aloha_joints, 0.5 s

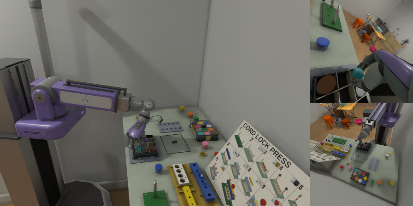R joints -6 82 37 -31 -104 121, 516 -49 863, -3 -1 -100, -45 -89 2, 28, tips 15 23 122, 24 66 123, 7 66 123, -8 28 64, -17 31 56. Torso joints 632. Base. Camera 712 -907 1539, -11 90 -43, 99 13 1
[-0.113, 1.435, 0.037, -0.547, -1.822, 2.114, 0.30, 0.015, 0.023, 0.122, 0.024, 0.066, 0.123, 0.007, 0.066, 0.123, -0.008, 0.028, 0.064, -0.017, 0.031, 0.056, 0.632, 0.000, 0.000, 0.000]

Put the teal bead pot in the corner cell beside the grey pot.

[-0.113, 1.422, 0.038, -0.545, -1.810, 2.121, 0.31, 0.015, 0.022, 0.122, 0.024, 0.067, 0.123, 0.007, 0.067, 0.123, -0.008, 0.028, 0.063, -0.017, 0.031, 0.057, 0.632, 0.000, 0.000, 0.000]
